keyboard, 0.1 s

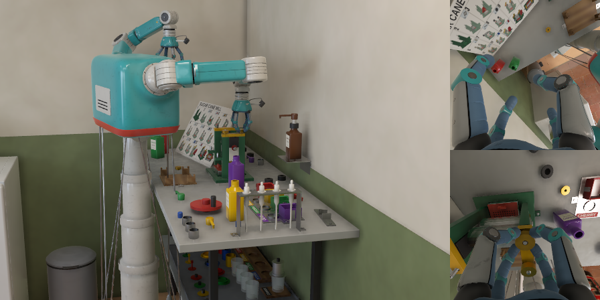R 71 425 2447, 0 100 0, -60 0 -80, 25, tips 0 -18 123, 18 0 123, 0 20 123, -20 0 123. L -264 168 2791, -1 100 0, 47 0 -88, 38, tips 0 25 123, 63 0 123, 0 -27 123, -63 0 123. Base. Camera 646, 0 21 98, 100 0 0

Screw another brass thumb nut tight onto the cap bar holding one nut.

R> e12 x15 thumb 0 2 -1 index -3 0 -1 middle 0 -2 -2 ring 2 0 -2 L> x1
